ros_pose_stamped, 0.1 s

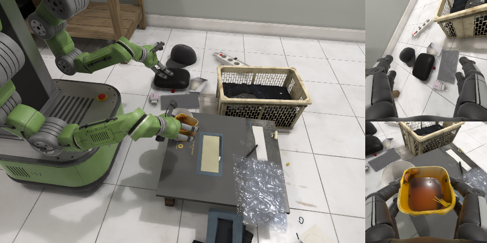R 529 -39 302, 45 61 -65, 85 -52 10, 79, tips 18 -49 146, 18 46 147, -18 43 147, -18 -44 146. L 384 331 337, 44 69 -57, 39 -72 -58, 126, tips 18 74 147, 18 -74 147, -18 -74 147, -18 74 147. Camera 594 -621 961, -8 68 -73, 99 14 1
right_pose: {position: {x: 0.5289, y: -0.0389, z: 0.3021}, orientation: {x: -0.782, y: -0.464, z: -0.384, w: 0.163}}
right_gripper: {position: 0.0788}
right_thumb: {thumb_x: 0.0182, thumb_y: -0.0486, thumb_z: 0.1465}
right_index: {index_x: 0.0184, index_y: 0.0462, index_z: 0.1466}
right_middle: {middle_x: -0.0184, middle_y: 0.0431, middle_z: 0.1466}
right_ring: {ring_x: -0.0184, ring_y: -0.0438, ring_z: 0.1464}
left_pose: {position: {x: 0.3844, y: 0.3309, z: 0.3368}, orientation: {x: -0.881, y: -0.102, z: -0.289, w: 0.360}}
left_gripper: {position: 0.1261}
left_thumb: {thumb_x: 0.0184, thumb_y: 0.0740, thumb_z: 0.1466}
left_index: {index_x: 0.0184, index_y: -0.0740, index_z: 0.1466}
left_middle: {middle_x: -0.0184, middle_y: -0.0740, middle_z: 0.1466}
left_ring: {ring_x: -0.0184, ring_y: 0.0741, ring_z: 0.1465}

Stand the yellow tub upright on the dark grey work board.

right_pose: {position: {x: 0.5301, y: -0.0725, z: 0.2847}, orientation: {x: -0.787, y: -0.424, z: -0.401, w: 0.199}}
right_gripper: {position: 0.0643}
right_thumb: {thumb_x: 0.0183, thumb_y: -0.0330, thumb_z: 0.1456}
right_index: {index_x: 0.0184, index_y: 0.0202, index_z: 0.1427}
right_middle: {middle_x: -0.0184, middle_y: 0.0202, middle_z: 0.1427}
right_ring: {ring_x: -0.0184, ring_y: -0.0201, ring_z: 0.1426}
left_index: {index_x: 0.0184, index_y: -0.0741, index_z: 0.1465}
left_middle: {middle_x: -0.0184, middle_y: -0.0741, middle_z: 0.1465}
